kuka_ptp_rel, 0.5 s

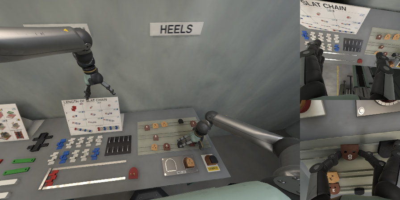R joints 31 61 -56 97 -71 -27 27, 414 -376 824, 0 1 -100, 7 100 1, 37, tips 0 -29 145, 23 99 132, 0 26 146, -23 99 132. L joints 121 21 -128 71 -75 36 -134, 640 220 1197, 0 0 -100, 0 -100 0, 126, tips 0 76 145, 23 -74 147, 0 -74 147, -23 -74 147. Torso joints 863. Base. Camera 137 -13 1593, 71 -10 -69, -14 -99 0

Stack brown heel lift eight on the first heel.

R: PTP_REL {A1 -0.30, A2 3.43, A3 0.80, A4 11.67, A5 -4.77, A6 -1.22, A7 8.19}
R: GRIP(22.3)
R: SET_thumb({thumb_x 0.0, thumb_y 1.7, thumb_z -0.3})
R: SET_index({index_x 0.0, index_y -8.4, index_z 5.7})
R: SET_middle({middle_x 0.0, middle_y -1.0, middle_z 0.5})
R: SET_ring({ring_x 0.0, ring_y -6.5, ring_z 5.1})
L: PTP_REL {A1 0.04, A2 0.08, A3 0.03, A4 0.12, A5 0.00, A6 -0.05, A7 0.04}
